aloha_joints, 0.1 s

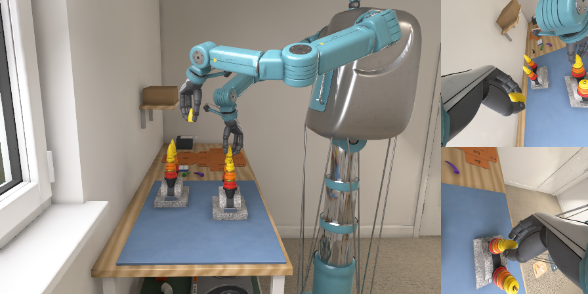R joints 69 -1 -101 53 84 -90 -166, 441 -46 241, 20 19 -96, -70 -65 -28, 27, tips 15 26 125, 24 68 126, 6 68 125. L joints 67 28 -59 67 78 -65 -25, 581 144 405, -1 1 -100, -58 81 1, 17, tips 15 -27 124, 24 -59 125, 7 -59 126. Torso joints 554. Base. Camera 514 1286 573, -3 -97 -23, -100 2 1
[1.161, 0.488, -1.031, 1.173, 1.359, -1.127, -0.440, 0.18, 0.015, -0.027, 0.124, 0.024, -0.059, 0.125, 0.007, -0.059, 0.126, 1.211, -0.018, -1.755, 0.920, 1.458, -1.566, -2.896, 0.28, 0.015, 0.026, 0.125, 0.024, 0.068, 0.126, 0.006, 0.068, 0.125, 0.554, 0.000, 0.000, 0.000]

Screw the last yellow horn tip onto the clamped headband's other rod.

[1.161, 0.488, -1.031, 1.174, 1.359, -1.127, -0.440, 0.02, 0.016, -0.037, 0.122, 0.023, -0.053, 0.123, 0.007, -0.056, 0.124, 1.211, -0.017, -1.754, 0.921, 1.458, -1.565, -2.891, 0.26, 0.016, 0.029, 0.125, 0.024, 0.065, 0.126, 0.006, 0.066, 0.125, 0.554, 0.000, 0.000, 0.000]
